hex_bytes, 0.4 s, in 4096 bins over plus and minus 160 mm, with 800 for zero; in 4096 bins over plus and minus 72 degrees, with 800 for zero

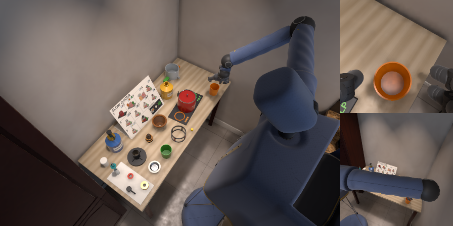R 385 1243 1156, 5 85 52, 100 -1 -7, 90, tips 0 -57 177, 15 56 178, -15 56 178. Base. Camera 1418, 0 83 56, 100 0 0

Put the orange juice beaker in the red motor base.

7FE82686080280D7FB676800800800800800800800800800800800800
